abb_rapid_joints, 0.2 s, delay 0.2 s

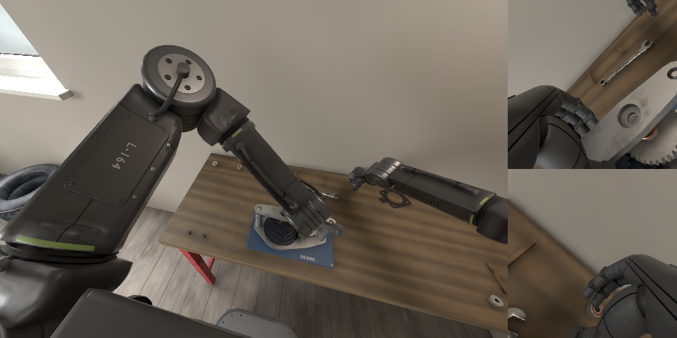R joints 81 42 -105 76 56 -41 57, 650 -262 875, 0 1 -100, 100 -4 0, 30, tips 12 18 105, 20 61 106, 6 60 105, -8 33 56, -18 33 50. L joints 112 1 -124 118 60 -71 125, 416 -40 955, 0 6 -100, -100 1 0, 36, tips 12 -15 104, 18 -63 105, 3 -63 105, -11 -63 102, -24 -59 92. Torso joints 754. Base. Camera 133 17 1425, 67 16 -72, 23 -97 0
T_ROB_R: MoveAbsJ [80.8,42.5,-105.4,75.5,55.7,-41.0,56.9], vmax, fine, tool0;
T_ROB_R: g_MoveTo 29.9;
T_ROB_R: Set_thumb [12.1,18.0,104.6];
T_ROB_R: Set_index [20.2,60.6,105.6];
T_ROB_R: Set_middle [5.6,60.4,105.5];
T_ROB_R: Set_ring [-8.0,33.3,55.7];
T_ROB_R: Set_little [-17.6,32.7,49.7];
T_ROB_L: MoveAbsJ [111.8,1.0,-123.7,118.3,60.0,-71.4,125.0], vmax, fine, tool0;
T_ROB_L: g_MoveTo 35.7;
T_ROB_L: Set_thumb [12.3,-14.6,104.5];
T_ROB_L: Set_index [18.0,-62.8,105.2];
T_ROB_L: Set_middle [3.1,-62.9,105.1];
T_ROB_L: Set_ring [-10.6,-63.3,102.1];
T_ROB_L: Set_little [-23.5,-58.9,91.9];
Set_torso [753.7];
Set_base [0.0,0.0,0.0];

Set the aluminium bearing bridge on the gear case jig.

T_ROB_R: g_MoveTo 29.7;
T_ROB_R: Set_thumb [12.2,17.8,104.6];
T_ROB_R: Set_index [20.4,60.5,105.6];
T_ROB_R: Set_middle [5.6,59.7,105.4];
T_ROB_R: Set_ring [-8.1,33.9,55.1];
T_ROB_R: Set_little [-18.2,33.3,48.9];
T_ROB_L: MoveAbsJ [110.1,0.0,-124.7,117.2,58.9,-71.5,125.4], vmax, fine, tool0;
T_ROB_L: g_MoveTo 21.1;
T_ROB_L: Set_thumb [12.8,-26.6,102.4];
T_ROB_L: Set_index [17.7,-57.5,104.5];
T_ROB_L: Set_middle [3.3,-58.7,104.2];
T_ROB_L: Set_ring [-10.6,-62.3,102.0];
T_ROB_L: Set_little [-23.4,-59.2,91.8];
Set_base [0.0,0.1,0.0];
